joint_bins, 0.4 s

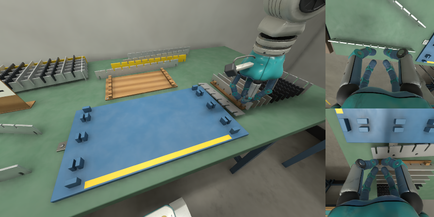R joints 45 78 -67 132 -113 80 -66, 306 -350 62, 0 -11 -99, 66 -74 8, 14, tips 0 -14 123, 14 0 123, 0 14 123, -14 0 123. L joints 68 87 -73 120 -88 77 8, 380 371 167, 1 0 -100, 77 -64 0, 27, tips 0 21 123, 20 0 123, 0 -20 123, -20 0 123. Torso joints 532. Base. Head -22 44. Camera 152 -31 270, 67 -27 -69, -38 -92 0

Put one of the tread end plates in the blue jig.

114 136 123 154 110 126 147 29 128 128 128 128 128 128 128 128 128 128 128 128 128 128 128 128 128 128 128 55 128 128 128 128 128 128 128 128 128 128 128 128 128 128 128 128 128 128
